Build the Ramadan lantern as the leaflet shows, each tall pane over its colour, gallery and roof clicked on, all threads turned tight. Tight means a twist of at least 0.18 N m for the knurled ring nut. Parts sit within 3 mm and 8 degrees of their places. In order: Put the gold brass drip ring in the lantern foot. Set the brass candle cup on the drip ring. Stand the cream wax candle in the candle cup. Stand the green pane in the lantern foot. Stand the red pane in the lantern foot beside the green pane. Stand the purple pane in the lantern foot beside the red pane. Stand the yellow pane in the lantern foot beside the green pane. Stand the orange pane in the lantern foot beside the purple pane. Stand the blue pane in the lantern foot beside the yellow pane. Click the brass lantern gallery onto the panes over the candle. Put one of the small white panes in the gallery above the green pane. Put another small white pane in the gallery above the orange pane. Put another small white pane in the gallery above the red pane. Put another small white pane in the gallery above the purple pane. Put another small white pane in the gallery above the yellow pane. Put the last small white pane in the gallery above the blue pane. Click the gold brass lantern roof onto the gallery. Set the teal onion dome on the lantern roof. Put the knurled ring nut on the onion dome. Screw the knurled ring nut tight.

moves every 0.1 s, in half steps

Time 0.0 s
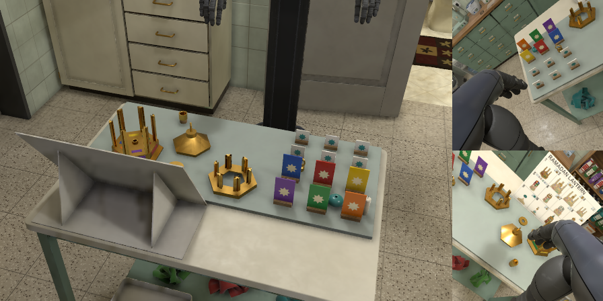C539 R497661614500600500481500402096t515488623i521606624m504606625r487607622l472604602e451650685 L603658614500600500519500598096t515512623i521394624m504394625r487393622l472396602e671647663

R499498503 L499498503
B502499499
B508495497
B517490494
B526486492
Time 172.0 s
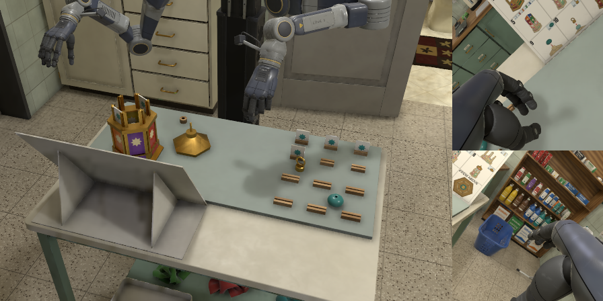C539 R368704614489590459477457413096t515488623i521606624m504606625r487607622l472604602e419723693 L524702538499600498540502591018t515470625i524436625m506436625r490460566l478461560e609649594

L599538505502490499500e547520577
L596540504502488499500
L592544504501490497500
L584548502501490497500
L563550503502492499500
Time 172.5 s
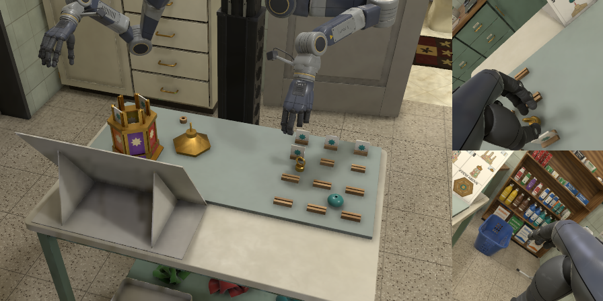C539 R369704614489590459477457413096t515488623i521606624m504606625r487607622l472604602e419723693 L550714539500600500531500595018t515470625i524436625m506436625r490460566l478461560e620656613

L542548503e507524526
L522536501500498500500e503514512
L508524502
L502512503
hold
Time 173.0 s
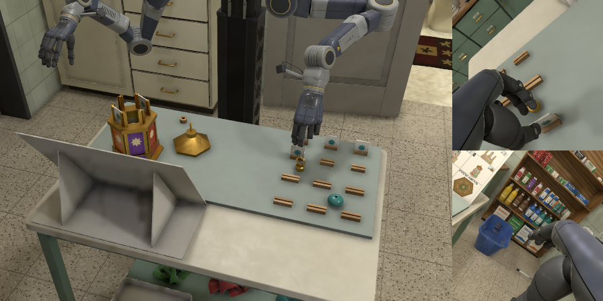C539 R369704614489590459477457413096t515488623i521606624m504606625r487607622l472604602e419723693 L556723539500600500529500596018t515470625i524436625m506436625r490460566l478461560e621661617

L499500503
hold
hold
L498508501
L497520502
L498528501
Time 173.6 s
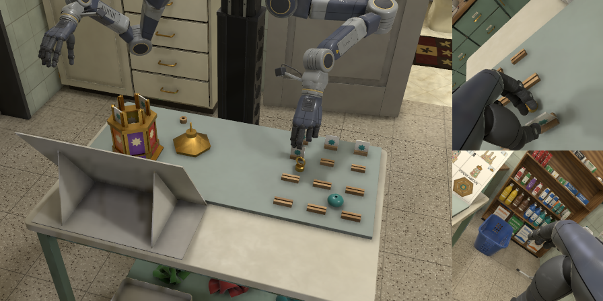C539 R369704614489590459477457413096t515488623i521606624m504606625r487607622l472604602e419723693 L555726539500600500529500596018t515470625i524436625m506436625r490460566l478461560e621662617

L500532500t500497500i500502500m500502500
L501526502t500494500i500504500m500505500
L501516502i500504500
L501508502t500495500i500505500m500505500
L499504503t500495500i500505500m500505500
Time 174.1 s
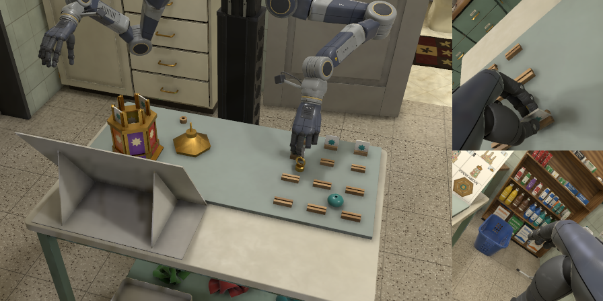C539 R369704614489590459477457413096t515488623i521606624m504606625r487607622l472604602e419723693 L555732539500600500529500596006t515463625i524442625m506442625r490460566l478461560e620667617

Lt500495500i500505500m500505500
Lt500495500i500505500m500505500
Lt500499500i500505500m500501500
L501500502t500492497i499503499m500503498
Lt503472487i497511495m499512493r500500498l500500498
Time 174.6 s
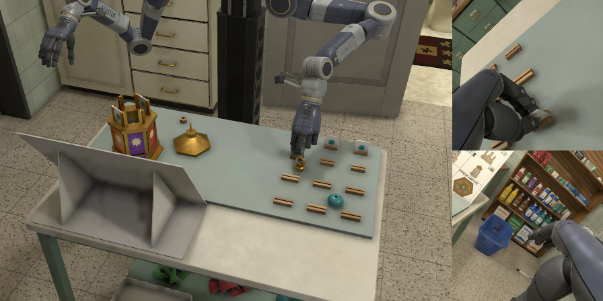C539 R369704614489590459477457413096t515488623i521606624m504606625r487607622l472604602e419723693 L555732539500600500529500596000t515460625i524446626m507446625r490460566l478461560e620667617

Lt506456473i495519489m498520487r500500497
Lt508452466i494524486m497524484l501500497
L498500501r500500497
Lr500500497l501499498
Lr500500497l501500498
